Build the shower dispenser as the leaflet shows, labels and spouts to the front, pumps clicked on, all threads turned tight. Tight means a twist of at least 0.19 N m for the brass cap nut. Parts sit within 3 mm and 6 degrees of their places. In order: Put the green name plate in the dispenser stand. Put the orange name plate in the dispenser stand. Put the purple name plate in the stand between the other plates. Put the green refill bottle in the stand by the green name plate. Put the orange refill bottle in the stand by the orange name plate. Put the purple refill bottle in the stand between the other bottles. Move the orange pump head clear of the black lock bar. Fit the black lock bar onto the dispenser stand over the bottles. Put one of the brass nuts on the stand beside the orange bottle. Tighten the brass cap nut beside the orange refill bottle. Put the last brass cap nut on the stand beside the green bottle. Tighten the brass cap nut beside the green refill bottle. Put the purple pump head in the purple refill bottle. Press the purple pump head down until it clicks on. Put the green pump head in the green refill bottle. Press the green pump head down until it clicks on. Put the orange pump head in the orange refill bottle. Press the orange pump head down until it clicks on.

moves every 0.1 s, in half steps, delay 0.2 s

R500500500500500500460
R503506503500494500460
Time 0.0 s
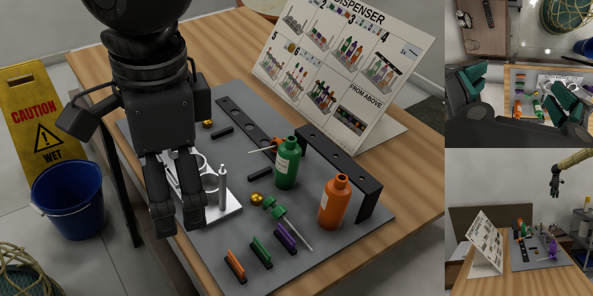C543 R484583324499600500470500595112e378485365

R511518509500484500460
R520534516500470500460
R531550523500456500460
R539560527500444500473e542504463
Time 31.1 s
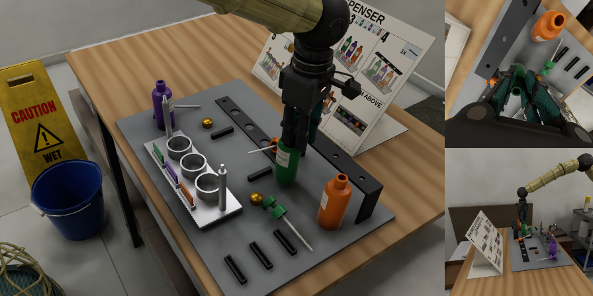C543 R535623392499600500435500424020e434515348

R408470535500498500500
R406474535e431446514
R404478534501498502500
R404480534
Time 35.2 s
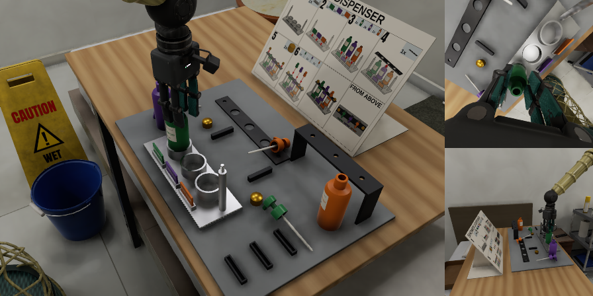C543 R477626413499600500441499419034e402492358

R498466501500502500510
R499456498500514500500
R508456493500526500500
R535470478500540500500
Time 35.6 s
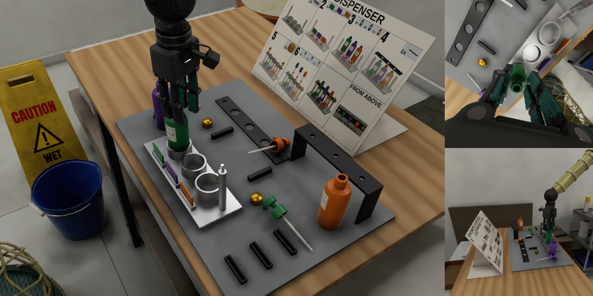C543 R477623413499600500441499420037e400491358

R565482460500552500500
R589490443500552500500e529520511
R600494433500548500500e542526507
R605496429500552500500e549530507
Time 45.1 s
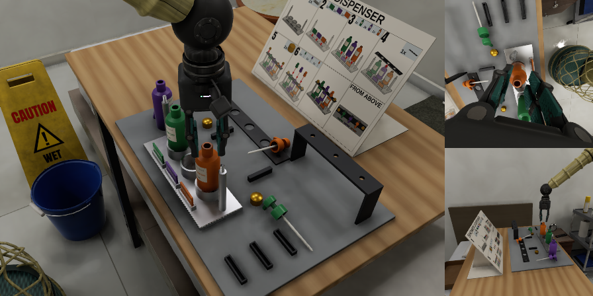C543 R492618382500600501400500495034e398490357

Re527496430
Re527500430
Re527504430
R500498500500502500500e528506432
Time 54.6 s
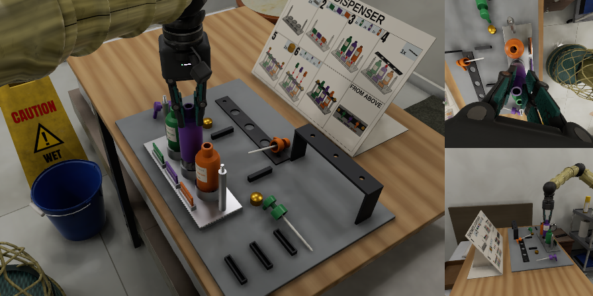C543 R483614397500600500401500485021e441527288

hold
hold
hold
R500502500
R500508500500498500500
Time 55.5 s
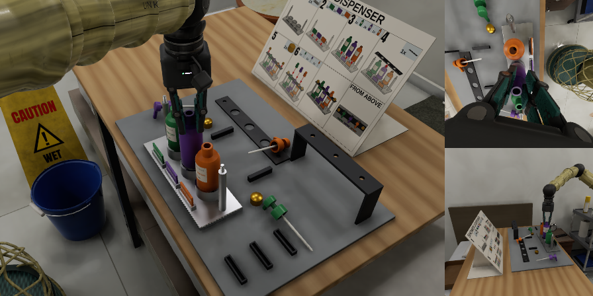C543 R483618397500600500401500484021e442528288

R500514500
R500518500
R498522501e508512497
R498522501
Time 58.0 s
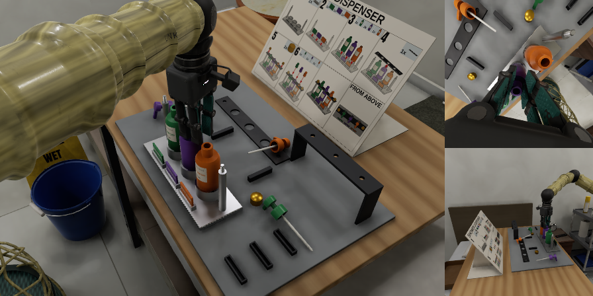C543 R486625399500600501446500416021e450540287

R502498506500462500500
R500498506500462500500
R499498504500462500500
R499498504500462500500e506514498
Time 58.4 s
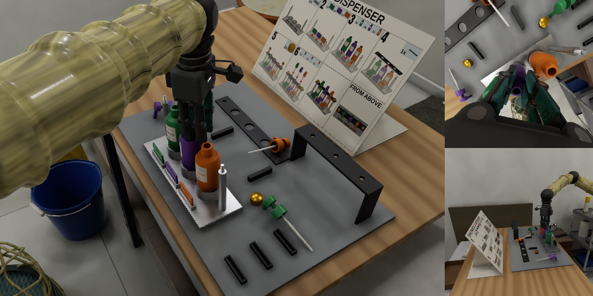C543 R486626400499600500472500404021e451543287

R499498504500462500500
R500498506500462500500
R498498507500464500500e506512500
R497500505500462500500
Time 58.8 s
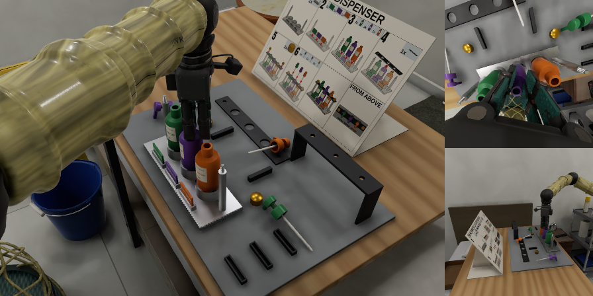C543 R486625401499600500501500400021e452545287

R497500505500462500500
R497498505500462500500
R496498506500462500500e506514498
R497500505500462500500
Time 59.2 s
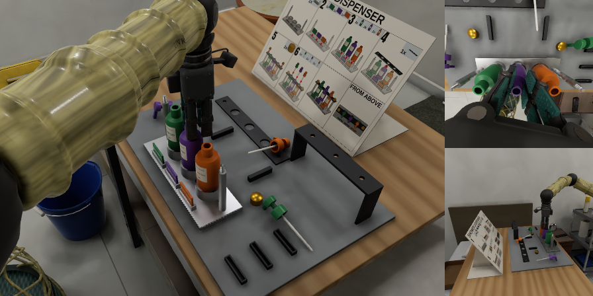C543 R486626402500600500529500404021e453547287

R497502503500466500500
R499500503500478500500
hold
hold
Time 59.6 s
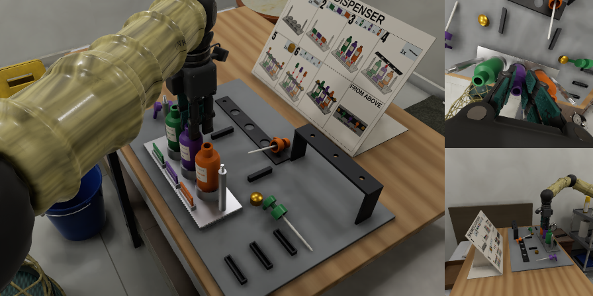C543 R486626403500600500554501416021e455550288

R500500500500500500513
hold
hold
R498500501
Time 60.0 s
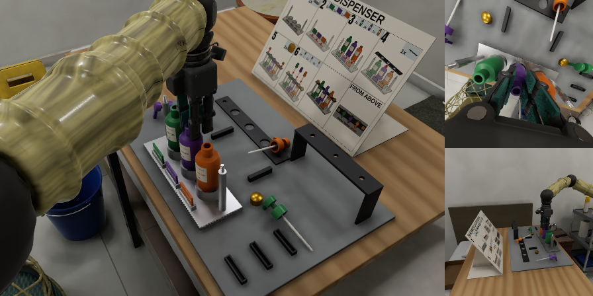C543 R486626403499600500557501418021e455550288

R498498501
R500484500
R501468502500500500488
R508456504501500497500e495490497
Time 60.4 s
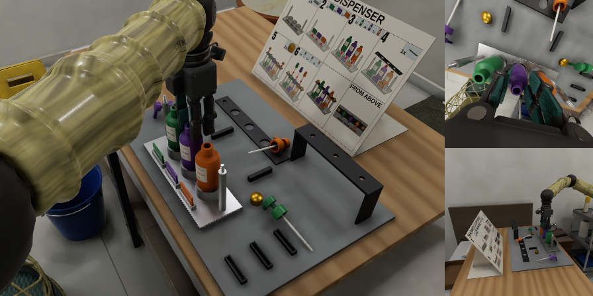C543 R486625403499600500557501418034e455550288

R521456506503498495500
R552478512503498495500
R580502520503498497500
R595520526503498497500e523526539
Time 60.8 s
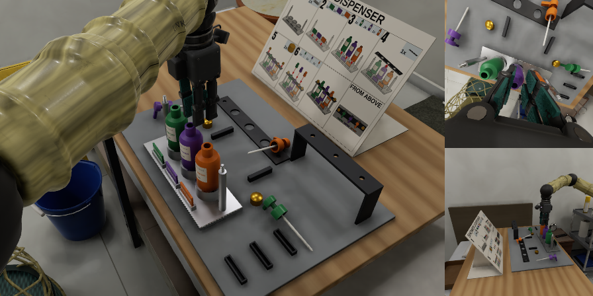C543 R489617403502600502558500419022e454548287

R594526524503498495500e523532539
R589540521504496492500e523534537
R576554521506496492500e521536531
R558568515504498492500e519540519
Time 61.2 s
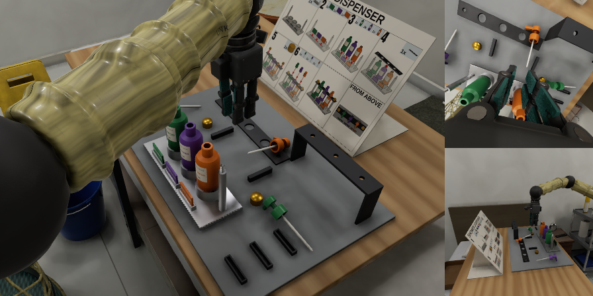C543 R509621408504600504559501419022e458552295

R537572509504498492500
R519558506
R505540503503498495500
R499520503
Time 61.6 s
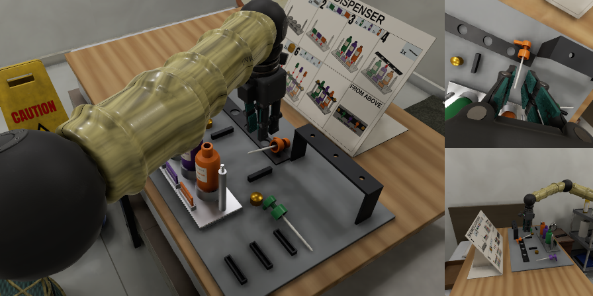C543 R520635411508599507561500421022e462560300

R498506501
R500500500
hold
R500502500
R501512502
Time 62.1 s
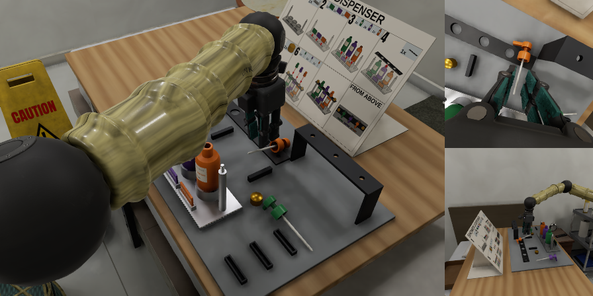C543 R521639411510599508562500421022e462562300

R503524501501502502500
R503532503
R503532503e508522504
R503526501
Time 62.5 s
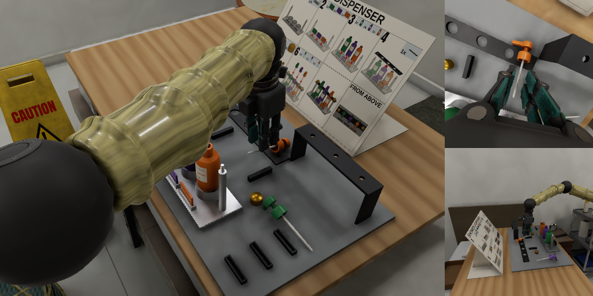C543 R521643411509599508561501421022e463563301

R502518499
R501508502
hold
hold
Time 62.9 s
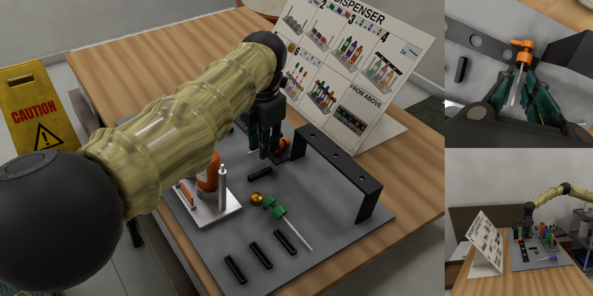C543 R522648412509599508561501421022e464566301

R500498500500500500478
hold
hold
R498500501
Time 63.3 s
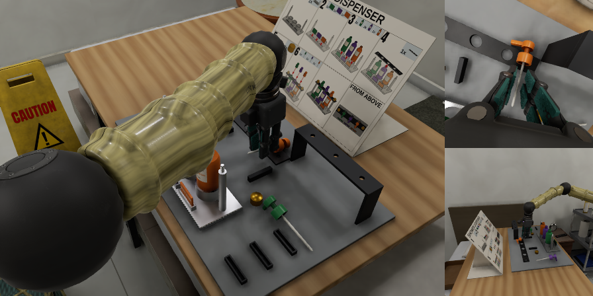C543 R522648412509599508561501421010e464567302

hold
hold
R494490502500506500500
R489480506499514498500
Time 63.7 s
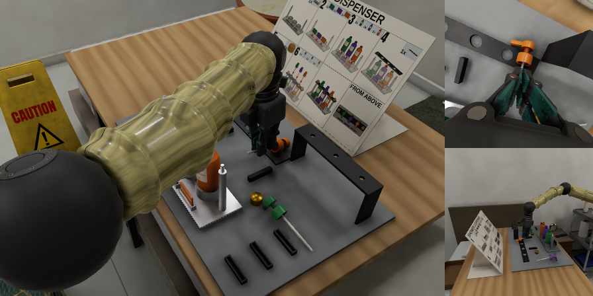C543 R522648412509599508561501421004e464567302

R481476513501528496500
R471478520503544495500e493472511
R464476525502554493500e491464518
R462476525501560491500e488456527
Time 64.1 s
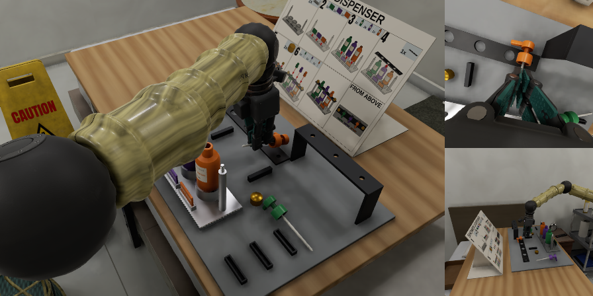C543 R519644414512599507547500412004e463563302

R462476525501562491500e486452534
R463482523499562492500e487456538
R469488521499562492500e488460546
R472498516497562492500e489468550
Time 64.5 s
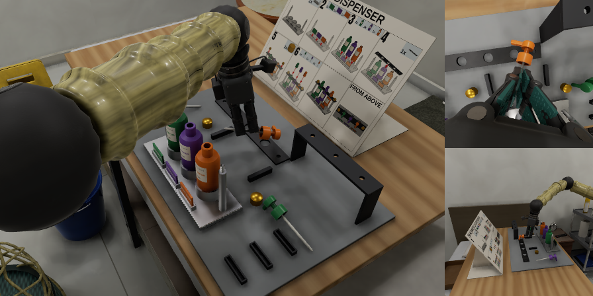C543 R511639419520598501504500400004e461554307

R475506514497564492500e492476551
R481512513496562493500e494480557
R484522509496562493500e497490560
R485530507494562494500e498498558
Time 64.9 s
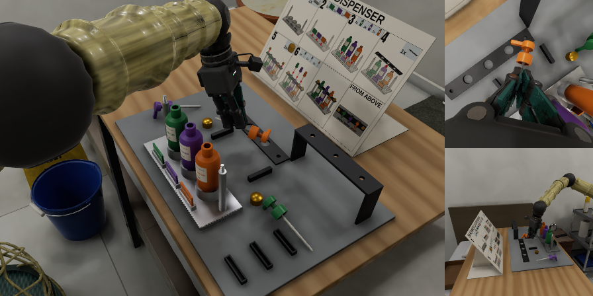C543 R505640422523597488458499409004e458547318

R489536504494556496500e501508554
R495534504494550496500e501510546
R496530501497538497500e503512535
R498520501497524497500e502510520
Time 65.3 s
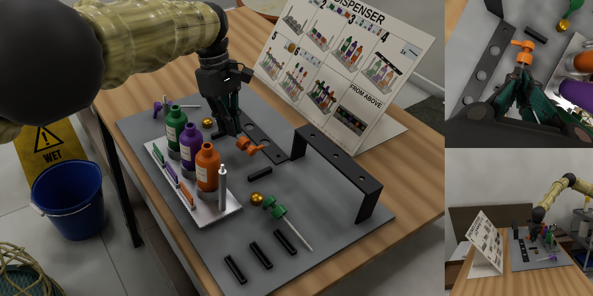C543 R502647423519595475424498436004e458546330

R497518499e502508512
R500516500500502500500
R500510500
hold
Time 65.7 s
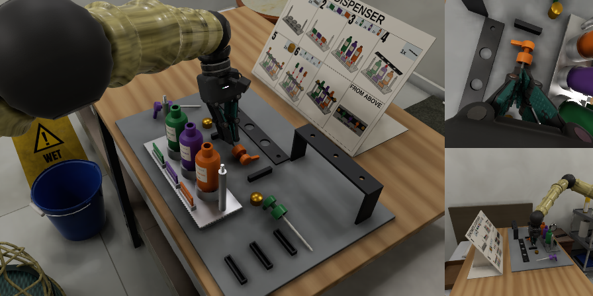C543 R502651423516594470415498448004e458548335

hold
hold
R500500500500500500511
hold
hold
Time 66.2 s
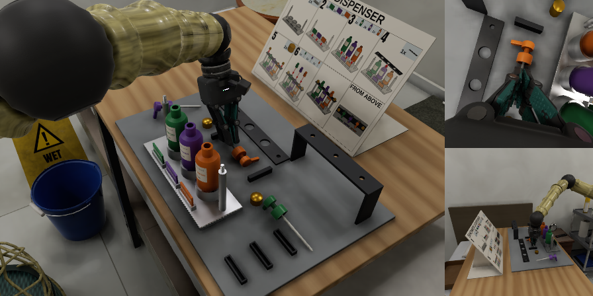C543 R502652423516594471415498448004e459549335

hold
R497490505
R494474508
R496460512503500501540
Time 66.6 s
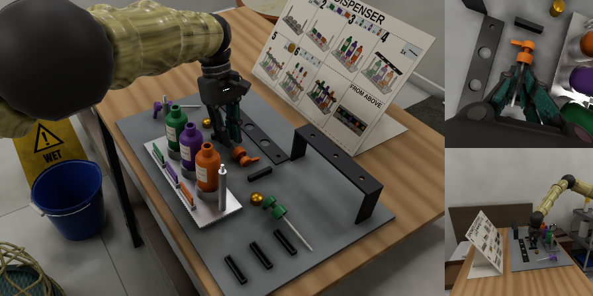C543 R502652423516594471415498448017e459549335

R501454510510502505540e499492477
R523462513518502511540e508510468
R560476522523502513525e518534477
R578496531526502515500e523554488
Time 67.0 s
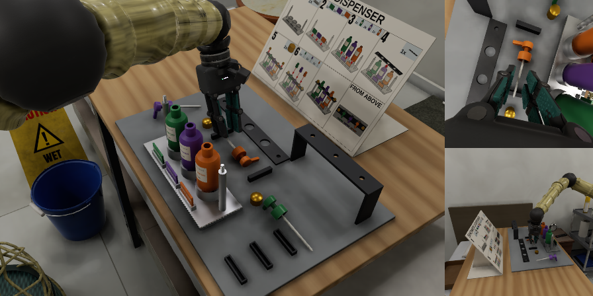C543 R501645426514595473414498448036e458546334

R576514532526500515500e525564494
R556522522523500511500
R527524510517500507500
R508518506511500503500
